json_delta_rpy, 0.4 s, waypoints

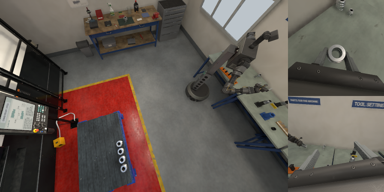R 449 -313 1291, 60 80 -7, 78 -56 28, 110. L 405 483 902, 65 -16 -74, -23 -97 0, 51. Base. Camera -566 -1685 2422, -22 33 -92, 85 53 -1

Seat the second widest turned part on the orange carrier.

{"right": {"position": {"x": -0.3, "y": -0.6, "z": -0.1}}, "left": {"position": {"x": -29.7, "y": -107.2, "z": 8.8}, "rotation": {"roll": -0.2, "pitch": -0.5, "yaw": -25.5}, "grip": 0.38}, "base": {"forward": 0.1, "left": 0.0, "turn_left": 0.0}}
